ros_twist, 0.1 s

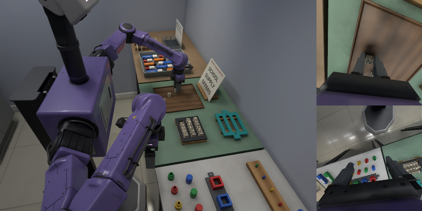R 298 -199 236, 0 0 -100, 0 100 0, 94. L 467 405 29, 0 0 -100, 29 -96 0, 27. Base. Camera 307 -588 819, 3 73 -69, 100 -3 1

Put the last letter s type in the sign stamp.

right_twist: {linear: {x: 0.000, y: 0.000, z: 0.000}, angular: {x: 0.00, y: 0.00, z: 0.00}}
right_gripper: {position: 0.094}
left_twist: {linear: {x: 0.000, y: 0.000, z: 0.000}, angular: {x: 0.00, y: 0.00, z: 0.00}}
left_gripper: {position: 0.013}
cmd_vel: {linear: {x: 0.000, y: 0.000}, angular: {z: 0.00}}
